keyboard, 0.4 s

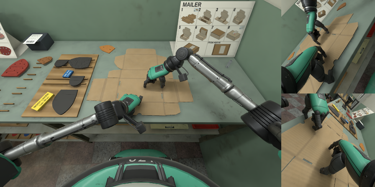R 71 462 354, 0 100 1, -100 0 0, 53, tips 15 0 124, 15 93 125, 6 44 74, -10 40 66, -21 39 60. L -25 473 216, 4 100 7, -48 8 -87, 32, tips 16 -14 108, 16 -78 107, 7 -44 74, -10 -40 66, -22 -39 59. Base. Head 0 50. Camera 479, 0 83 55, 100 0 0

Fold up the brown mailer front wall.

R> x4 thumb 1 2 0 L> r2 w1 x3
